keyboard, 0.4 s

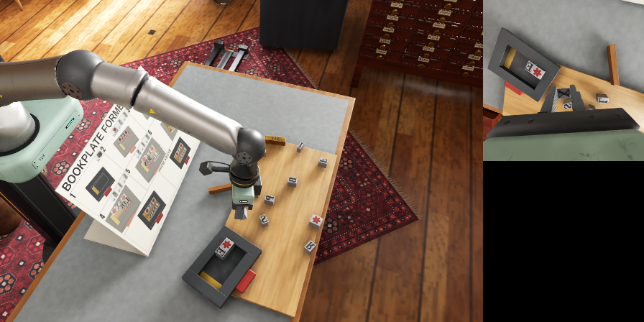R -30 835 465, -12 98 -13, -5 12 99, 25. Base. Camera 927, -2 80 59, 100 3 0

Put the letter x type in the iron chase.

> a40 f1 s79 k2 q35 j14 x5
